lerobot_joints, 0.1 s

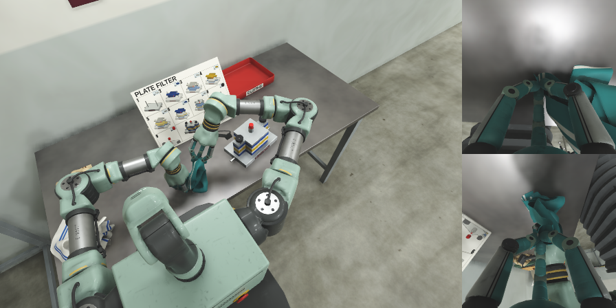R joints 87 60 -81 119 -98 86 77, 419 -188 142, 0 47 -88, -71 62 33, 2, tips 0 -6 147, 10 5 147, -6 7 146. L joints 86 2 -98 97 -126 100 10, 409 -81 18, 0 0 -100, 57 -82 0, 0, tips 0 9 146, 2 -5 146, -7 -5 146. Torso joints 350. Base. Camera -112 -46 913, 50 -27 -82, -54 -84 -5
{"right_j1.pos": 87.4, "right_j2.pos": 60.0, "right_j3.pos": -80.8, "right_j4.pos": 119.2, "right_j5.pos": -98.4, "right_j6.pos": 86.5, "right_j7.pos": 77.5, "right_grip.pos": 1, "right_thumb_x.pos": 0.0, "right_thumb_y.pos": -6.1, "right_thumb_z.pos": 147.4, "right_index_x.pos": 9.6, "right_index_y.pos": 5.0, "right_index_z.pos": 147.0, "right_middle_x.pos": -6.1, "right_middle_y.pos": 7.5, "right_middle_z.pos": 146.3, "left_j1.pos": 85.7, "left_j2.pos": 1.7, "left_j3.pos": -97.5, "left_j4.pos": 97.4, "left_j5.pos": -126.2, "left_j6.pos": 99.8, "left_j7.pos": 10.2, "left_grip.pos": 0, "left_thumb_x.pos": 0.0, "left_thumb_y.pos": 9.4, "left_thumb_z.pos": 145.9, "left_index_x.pos": 2.0, "left_index_y.pos": -4.9, "left_index_z.pos": 145.6, "left_middle_x.pos": -6.8, "left_middle_y.pos": -4.7, "left_middle_z.pos": 146.0, "t1.pos": 350.3, "forward.pos": 0.0, "left.pos": 0.0, "turn_left.pos": 0.0}

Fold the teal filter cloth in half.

{"right_j1.pos": 90.8, "right_j2.pos": 58.5, "right_j3.pos": -81.2, "right_j4.pos": 119.4, "right_j5.pos": -99.8, "right_j6.pos": 90.6, "right_j7.pos": 78.7, "right_grip.pos": 32, "right_thumb_x.pos": 0.0, "right_thumb_y.pos": 27.1, "right_thumb_z.pos": 121.9, "right_index_x.pos": -27.9, "right_index_y.pos": -16.8, "right_index_z.pos": 110.5, "right_middle_x.pos": 27.6, "right_middle_y.pos": -16.5, "right_middle_z.pos": 111.0, "left_j1.pos": 88.2, "left_j2.pos": 3.2, "left_j3.pos": -95.6, "left_j4.pos": 99.5, "left_j5.pos": -124.7, "left_j6.pos": 102.2, "left_j7.pos": 12.9, "left_grip.pos": 30, "left_thumb_x.pos": 0.0, "left_thumb_y.pos": -20.5, "left_thumb_z.pos": 124.4, "left_index_x.pos": -30.2, "left_index_y.pos": 17.6, "left_index_z.pos": 109.0, "left_middle_x.pos": 28.5, "left_middle_y.pos": 16.0, "left_middle_z.pos": 111.4, "t1.pos": 350.4, "forward.pos": 0.0, "left.pos": 0.1, "turn_left.pos": 0.0}
